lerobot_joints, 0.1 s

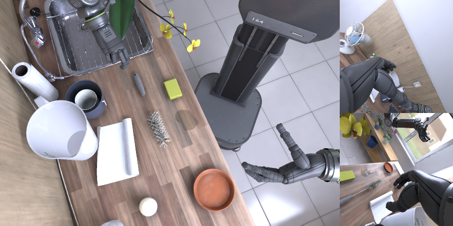R joints 68 108 -77 114 135 -54 -81, 366 -410 1200, 22 5 -97, 39 91 13, 44, tips 13 11 105, 20 68 105, 5 67 105, -8 34 55, -18 33 50. L joints 46 27 -20 107 91 -57 81, 517 28 1411, -27 -95 13, -91 30 27, 81, tips 13 10 103, 18 -89 104, 3 -89 105, -11 -90 102, -24 -88 86. Torso joints 922. Camera 681 -105 1938, -28 -12 -95, -39 92 0
{"right_j1.pos": 67.8, "right_j2.pos": 108.1, "right_j3.pos": -77.2, "right_j4.pos": 113.6, "right_j5.pos": 134.7, "right_j6.pos": -53.7, "right_j7.pos": -81.3, "right_grip.pos": 54, "right_thumb_x.pos": 12.6, "right_thumb_y.pos": 11.3, "right_thumb_z.pos": 104.5, "right_index_x.pos": 19.6, "right_index_y.pos": 67.5, "right_index_z.pos": 105.5, "right_middle_x.pos": 5.1, "right_middle_y.pos": 67.4, "right_middle_z.pos": 105.4, "right_ring_x.pos": -8.5, "right_ring_y.pos": 34.0, "right_ring_z.pos": 55.5, "right_little_x.pos": -18.3, "right_little_y.pos": 32.7, "right_little_z.pos": 50.1, "left_j1.pos": 45.5, "left_j2.pos": 26.9, "left_j3.pos": -20.1, "left_j4.pos": 107.3, "left_j5.pos": 91.2, "left_j6.pos": -57.4, "left_j7.pos": 80.9, "left_grip.pos": 100, "left_thumb_x.pos": 12.6, "left_thumb_y.pos": 10.3, "left_thumb_z.pos": 103.3, "left_index_x.pos": 17.8, "left_index_y.pos": -89.0, "left_index_z.pos": 104.3, "left_middle_x.pos": 3.3, "left_middle_y.pos": -89.5, "left_middle_z.pos": 105.3, "left_ring_x.pos": -10.6, "left_ring_y.pos": -90.1, "left_ring_z.pos": 102.1, "left_little_x.pos": -23.6, "left_little_y.pos": -87.9, "left_little_z.pos": 85.8, "t1.pos": 922.1}

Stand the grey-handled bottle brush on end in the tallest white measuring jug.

{"right_j1.pos": 68.2, "right_j2.pos": 103.1, "right_j3.pos": -82.3, "right_j4.pos": 107.2, "right_j5.pos": 138.7, "right_j6.pos": -59.0, "right_j7.pos": -98.1, "right_grip.pos": 54, "right_thumb_x.pos": 12.7, "right_thumb_y.pos": 11.3, "right_thumb_z.pos": 104.5, "right_index_x.pos": 19.6, "right_index_y.pos": 67.6, "right_index_z.pos": 105.4, "right_middle_x.pos": 5.2, "right_middle_y.pos": 67.2, "right_middle_z.pos": 105.3, "right_ring_x.pos": -8.5, "right_ring_y.pos": 34.0, "right_ring_z.pos": 55.3, "right_little_x.pos": -18.1, "right_little_y.pos": 32.7, "right_little_z.pos": 50.1, "left_j1.pos": 45.5, "left_j2.pos": 26.9, "left_j3.pos": -20.1, "left_j4.pos": 107.3, "left_j5.pos": 91.3, "left_j6.pos": -57.4, "left_j7.pos": 80.9, "left_grip.pos": 100, "left_thumb_x.pos": 12.6, "left_thumb_y.pos": 10.3, "left_thumb_z.pos": 103.3, "left_index_x.pos": 17.8, "left_index_y.pos": -89.0, "left_index_z.pos": 104.3, "left_middle_x.pos": 3.3, "left_middle_y.pos": -89.5, "left_middle_z.pos": 105.3, "left_ring_x.pos": -10.6, "left_ring_y.pos": -90.1, "left_ring_z.pos": 102.1, "left_little_x.pos": -23.6, "left_little_y.pos": -87.9, "left_little_z.pos": 85.8, "t1.pos": 922.1}
